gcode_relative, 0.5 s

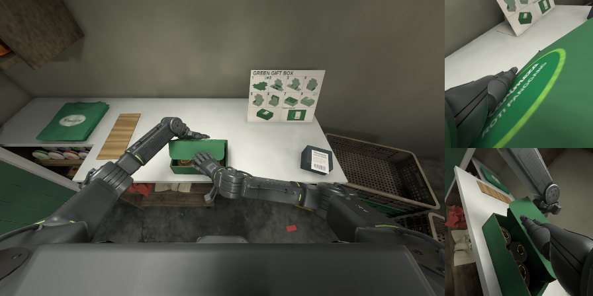R 391 67 958, 21 15 -97, 76 59 26, 25, tips 47 87 62, 22 120 81, 4 129 86, -14 122 81, -34 103 71. L 557 112 899, -40 -24 -88, -86 44 27, 25, tips 47 -87 62, 22 -120 81, 4 -129 86, -15 -122 82, -33 -103 72. Base. Head 0 55. Camera 126 0 1521, 57 0 -82, 0 -100 0

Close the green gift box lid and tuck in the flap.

T1 G91 G1 X9.4 Y-2.9 Z-17.0 A-0.8 B1.1 C1.7 S24.9
T1 M100 (ring) 0.4 -0.5 0.9
T2 G91 G1 X-6.7 Y2.0 Z0.5 A-0.4 B0.2 C1.9 S24.5
